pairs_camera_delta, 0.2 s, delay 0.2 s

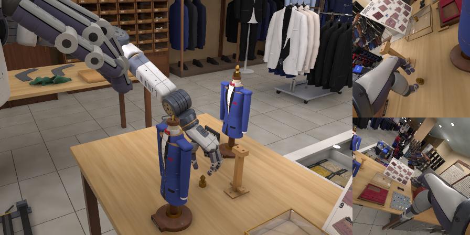R -105 -12 254, 32 81 49, 88 -44 16, 96, tips 15 -12 123, 21 106 124, 4 106 125, -13 107 122, -28 104 102. L 86 160 979, 0 91 40, -87 -20 44, 36, tips 15 -21 124, 24 -72 125, 6 -73 125, -10 -40 67, -21 -39 60. Camera 1458, 0 -92 -40

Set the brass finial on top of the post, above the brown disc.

R: position x=+0 y=+0 z=+0 thumb thumb_x=+0 thumb_y=+0 thumb_z=+0 | L: position x=+1 y=+37 z=+16 rotation rx=+0.0 ry=-0.5 rz=-0.2 grip=-6 thumb thumb_x=+0 thumb_y=-5 thumb_z=+0 index index_x=+0 index_y=+4 index_z=+0 middle middle_x=+0 middle_y=+4 middle_z=+0 ring ring_x=+0 ring_y=+0 ring_z=+0 little little_x=+0 little_y=+0 little_z=+0
